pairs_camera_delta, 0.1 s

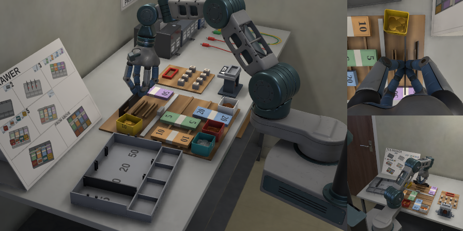R -116 -84 1678, -14 93 33, -39 -36 85, 7, tips 0 -13 156, 13 0 156, 0 13 156, -13 0 156. Camera 909, 4 -85 -53

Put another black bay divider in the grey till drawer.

position x=-2 y=+4 z=-38 rotation rx=-0.3 ry=+6.4 rz=+4.0 grip=-7 thumb thumb_x=+0 thumb_y=+5 thumb_z=-3 index index_x=-8 index_y=+0 index_z=-4 middle middle_x=+0 middle_y=-10 middle_z=-5 ring ring_x=+10 ring_y=+0 ring_z=-5
